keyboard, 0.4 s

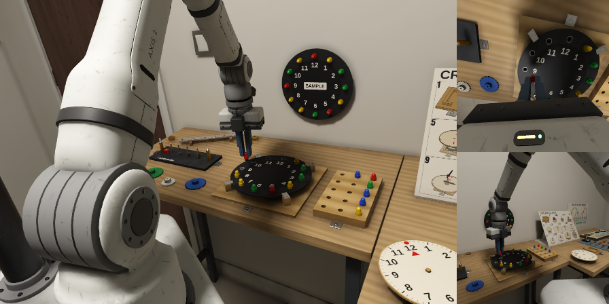R -3 385 800, 0 100 0, 95 0 -31, 9. Base. Camera 475, -6 43 90, 99 13 0

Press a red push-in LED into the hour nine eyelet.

> a11 f15 w10 x9
